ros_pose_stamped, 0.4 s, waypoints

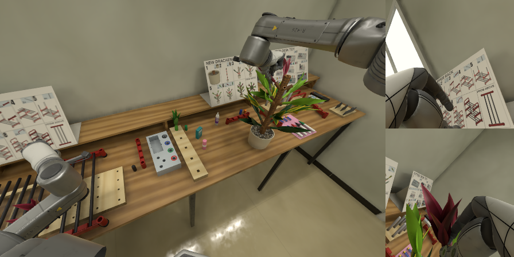R 844 -184 434, 29 -39 -87, 72 -51 47, 0, tips 17 40 134, 18 61 135, 7 49 68, -11 46 60. L 353 638 261, 34 64 -68, -15 -68 -72, 14, tips 15 -29 134, 17 -72 135, 7 -47 80, -11 -44 71. Base. Camera 135 21 712, 71 16 -69, 22 -98 0
right_pose: {position: {x: 0.8440, y: -0.1837, z: 0.4343}, orientation: {x: 0.868, y: 0.427, z: 0.046, w: 0.249}}
right_gripper: {position: 0.0000}
right_thumb: {thumb_x: 0.0168, thumb_y: 0.0400, thumb_z: 0.1339}
right_index: {index_x: 0.0180, index_y: 0.0607, index_z: 0.1353}
right_middle: {middle_x: 0.0070, middle_y: 0.0488, middle_z: 0.0676}
right_ring: {ring_x: -0.0108, ring_y: 0.0463, ring_z: 0.0599}
left_pose: {position: {x: 0.3531, y: 0.6375, z: 0.2609}, orientation: {x: -0.907, y: 0.138, z: -0.132, w: 0.375}}
left_gripper: {position: 0.0144}
left_thumb: {thumb_x: 0.0150, thumb_y: -0.0288, thumb_z: 0.1338}
left_index: {index_x: 0.0167, index_y: -0.0722, index_z: 0.1352}
left_middle: {middle_x: 0.0067, middle_y: -0.0466, middle_z: 0.0801}
left_ring: {ring_x: -0.0106, ring_y: -0.0437, ring_z: 0.0709}
base: {forward: 0.0000, left: 0.0000, turn_left: 0.000}

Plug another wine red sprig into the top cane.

right_pose: {position: {x: 0.8434, y: -0.1920, z: 0.4279}, orientation: {x: 0.868, y: 0.427, z: 0.046, w: 0.248}}
right_gripper: {position: 0.0004}
right_thumb: {thumb_x: 0.0178, thumb_y: 0.0499, thumb_z: 0.1308}
right_index: {index_x: 0.0189, index_y: 0.0508, index_z: 0.1313}
right_middle: {middle_x: 0.0070, middle_y: 0.0488, middle_z: 0.0675}
right_ring: {ring_x: -0.0108, ring_y: 0.0455, ring_z: 0.0605}
left_pose: {position: {x: 0.3531, y: 0.6374, z: 0.2610}, orientation: {x: -0.907, y: 0.138, z: -0.131, w: 0.375}}
left_gripper: {position: 0.0141}
left_thumb: {thumb_x: 0.0152, thumb_y: -0.0287, thumb_z: 0.1338}
left_index: {index_x: 0.0170, index_y: -0.0720, index_z: 0.1353}
left_middle: {middle_x: 0.0066, middle_y: -0.0467, middle_z: 0.0803}
left_ring: {ring_x: -0.0106, ring_y: -0.0430, ring_z: 0.0705}
